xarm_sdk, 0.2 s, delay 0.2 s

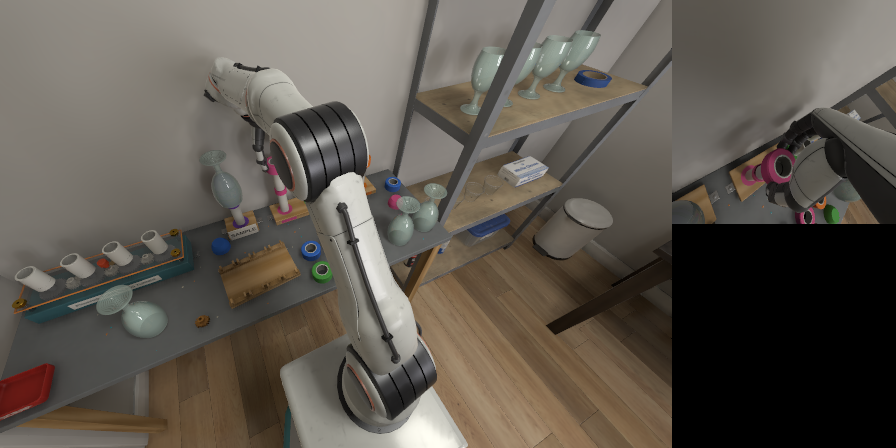R 734 -3 248, -8 13 -99, 48 -86 -15, 59, tips 22 25 177, 34 105 178, 9 106 178, -15 61 79, -31 60 72. Base. Camera 12 123 763, 58 -28 -76, -44 -90 0
arm.set_servo_cartesian([734.2, -3.4, 247.8, -171.3, 0.5, 29.4])
arm.set_gripper_position(365)
arm.move_thumb(21.8, 25.5, 176.6)
arm.move_index(33.6, 104.6, 177.8)
arm.move_middle(8.6, 105.9, 177.9)
arm.move_ring(-14.6, 61.1, 79.4)
arm.move_little(-31.3, 59.7, 72.4)
base.move(0.0, 0.0, 0.0)

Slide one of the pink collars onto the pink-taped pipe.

arm.set_servo_cartesian([733.6, -3.6, 197.0, -171.4, 0.5, 29.4])
arm.set_gripper_position(272)
arm.move_thumb(22.5, 42.2, 173.9)
arm.move_index(32.7, 96.4, 176.3)
arm.move_middle(8.2, 95.2, 175.1)
arm.move_ring(-15.0, 61.7, 79.0)
arm.move_little(-30.6, 59.7, 72.4)
